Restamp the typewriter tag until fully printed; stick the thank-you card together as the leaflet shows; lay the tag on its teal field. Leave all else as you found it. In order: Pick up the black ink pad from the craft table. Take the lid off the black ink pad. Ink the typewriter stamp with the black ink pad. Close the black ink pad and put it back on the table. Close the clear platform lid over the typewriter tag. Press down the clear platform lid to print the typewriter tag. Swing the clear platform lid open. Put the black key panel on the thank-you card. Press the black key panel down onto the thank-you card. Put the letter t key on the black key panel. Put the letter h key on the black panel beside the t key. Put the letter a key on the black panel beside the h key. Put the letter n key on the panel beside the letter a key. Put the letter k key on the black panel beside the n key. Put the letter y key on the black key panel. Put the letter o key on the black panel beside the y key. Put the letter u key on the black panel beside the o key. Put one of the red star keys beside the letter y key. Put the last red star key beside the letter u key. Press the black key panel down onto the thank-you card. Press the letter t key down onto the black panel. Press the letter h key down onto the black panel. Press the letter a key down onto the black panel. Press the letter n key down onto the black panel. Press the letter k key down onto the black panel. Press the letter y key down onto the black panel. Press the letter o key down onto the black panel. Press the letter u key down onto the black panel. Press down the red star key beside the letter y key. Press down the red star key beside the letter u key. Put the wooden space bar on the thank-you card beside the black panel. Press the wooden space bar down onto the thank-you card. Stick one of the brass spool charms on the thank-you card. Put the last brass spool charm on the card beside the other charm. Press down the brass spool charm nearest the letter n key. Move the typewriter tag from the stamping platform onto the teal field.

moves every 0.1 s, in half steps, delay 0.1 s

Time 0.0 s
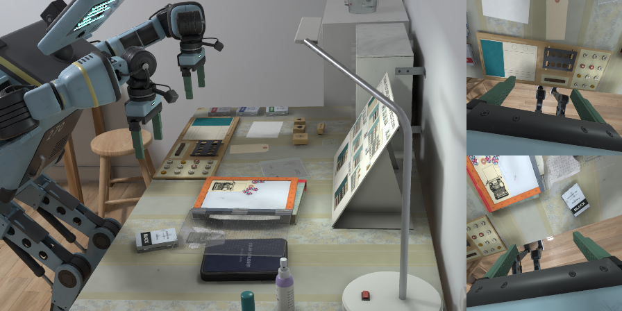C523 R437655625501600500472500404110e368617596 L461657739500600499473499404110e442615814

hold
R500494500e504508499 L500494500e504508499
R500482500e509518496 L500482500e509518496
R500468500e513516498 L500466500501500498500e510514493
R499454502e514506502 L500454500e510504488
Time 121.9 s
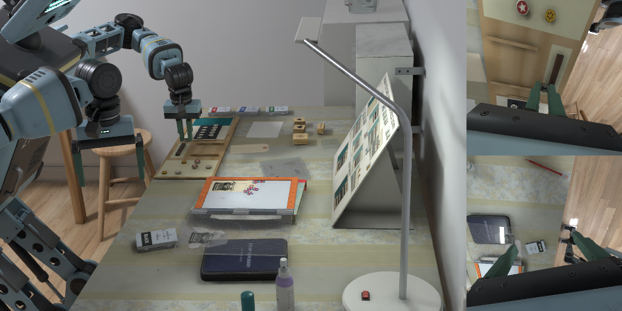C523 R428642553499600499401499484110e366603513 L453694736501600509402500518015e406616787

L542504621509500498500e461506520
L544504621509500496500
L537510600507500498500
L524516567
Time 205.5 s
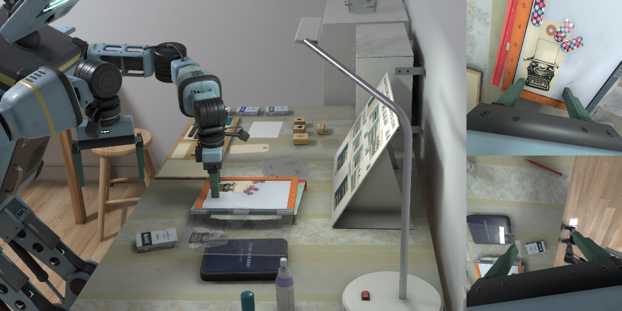C523 R428642553499600498401498484110e366603513 L476694638500600499497499400076e447624709

hold
hold
L501508498500500500497
L499508496
L500508494
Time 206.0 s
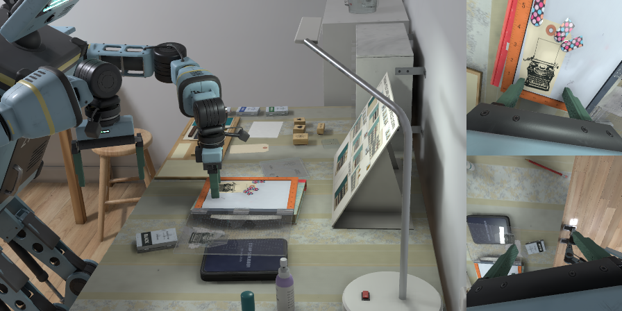C523 R428642554499600498401498484110e366603513 L476694638500600499497499400076e447624709

L499508496500500500497
L499508496
L499508496500500500497
hold
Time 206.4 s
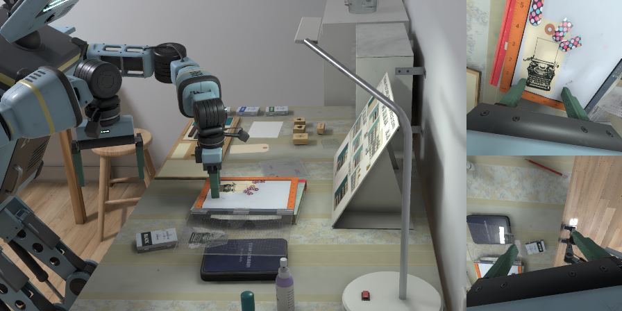C523 R428642553499600498401498484110e366603513 L476694637500600499498499400070e447624708

L501508498499500502497
hold
L501504498
L500498500
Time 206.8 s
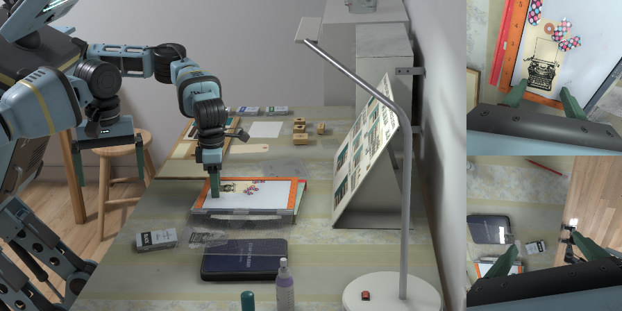C523 R428642553499600498401498484110e366603513 L476694637500600499498499400066e447624708

L500492500
L500492500
hold
hold
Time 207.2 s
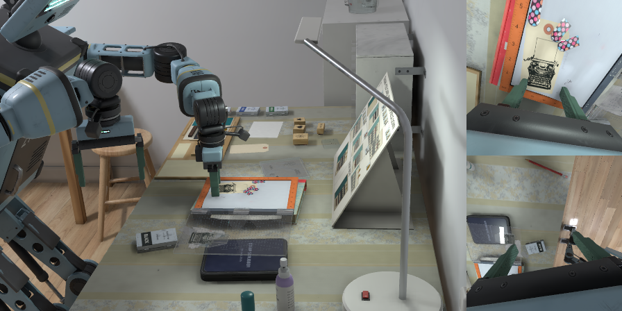C523 R428642553499600498401498484110e366603513 L476693637499600499498499400065e447624708

hold
L503492511502498499508
L505486520502496499500
L504490516e500486513
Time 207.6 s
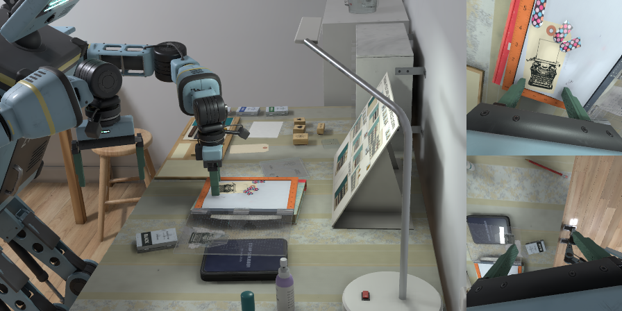C523 R428642553499600498401498484110e366603513 L476692638500600500499500400073e447623709

hold
hold
hold
hold
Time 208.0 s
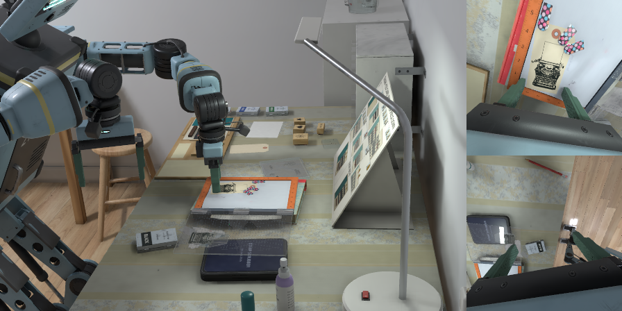C523 R428642553499600498401498484110e366603513 L476691640500600500499500400073e447622710

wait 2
L499506502
L496512505498502501500
L496514505
L499510502
L500510500
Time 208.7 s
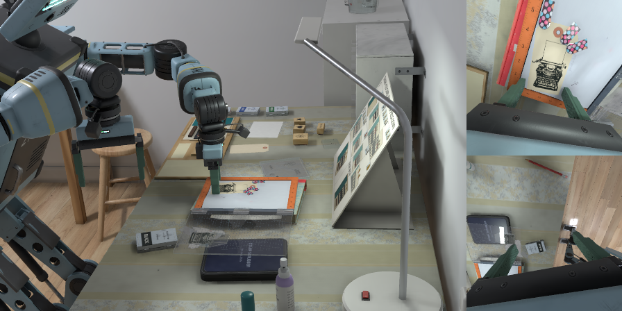C523 R428642553499600498401498484110e366603513 L476693641499600499499499400073e447623712

L500508500
L500504500
hold
hold
L500504500
hold
L500506500
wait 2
L500506500500500500497
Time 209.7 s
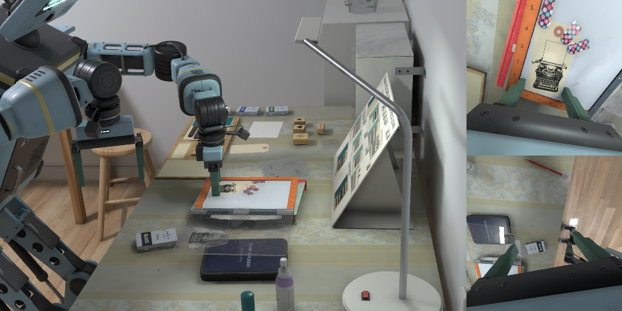C523 R428642553499600498401498484110e366603513 L476694640500600499499499400073e447624711

hold
hold
L500506500500500500497
hold
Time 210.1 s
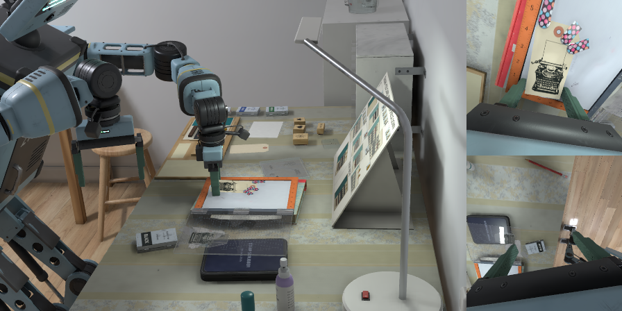C523 R428642553499600498401498484110e366603513 L476694640500600499499499400070e447624712

L500506500500500500497
hold
hold
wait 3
L500500500
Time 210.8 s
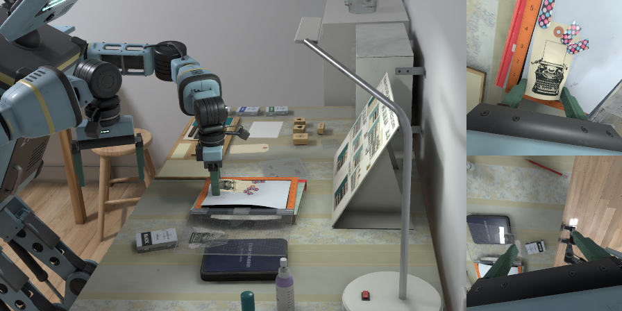C523 R428642553499600498401498484110e366603513 L476694640500600499499499400066e447624712

hold
hold
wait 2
L500498500
L500494500
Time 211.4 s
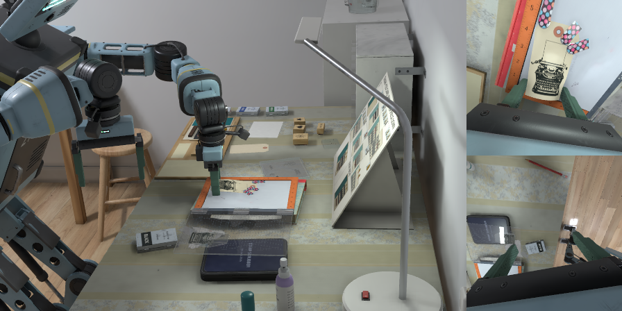C523 R428642553499600498401498484110e366603513 L476694640500600499499499400066e447624712

L500492500
L500494500
L492496500
L481498501
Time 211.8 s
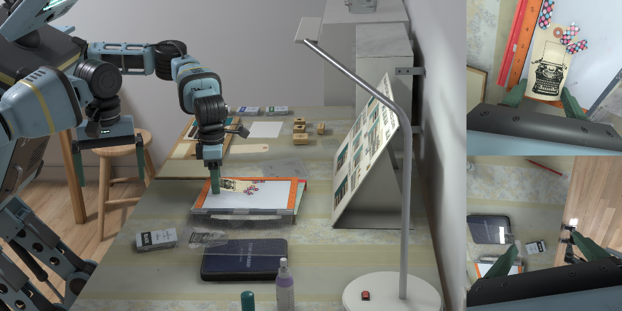C523 R428642553499600498401498484110e366603513 L476693640500600499499499400066e447623712

L471498500
L465498500
L462498501
L462498501
